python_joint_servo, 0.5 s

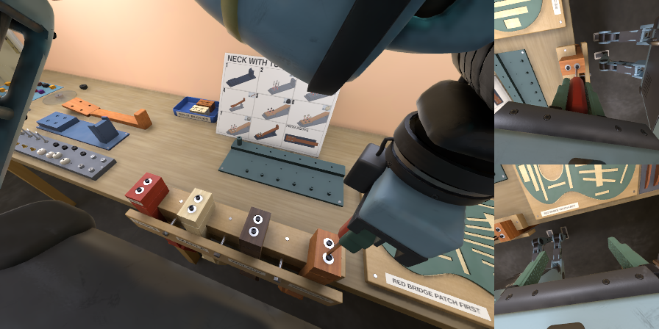R joints 39 114 23 126 131 -102 43, 291 -365 302, 0 0 -100, 0 -100 0, 110. L joints 158 1 -99 104 130 -76 163, 319 -73 224, 0 1 -100, -93 37 0, 26. Torso joints 405. Base. Head 20 48. Camera 188 27 448, 63 23 -74, 34 -94 0
right.servo_j([0.686, 1.993, 0.408, 2.198, 2.293, -1.783, 0.750])
right.gripper.move(0.110)
left.servo_j([2.757, 0.017, -1.723, 1.812, 2.261, -1.320, 2.837])
left.gripper.move(0.026)
torso.move(0.405)
base.move(0.000, 0.000, 0.000)
head.move(0.350, 0.839)

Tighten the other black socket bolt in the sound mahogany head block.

left.servo_j([2.750, 0.021, -1.732, 1.823, 2.251, -1.309, 2.839])
left.gripper.move(0.000)
head.move(0.349, 0.839)
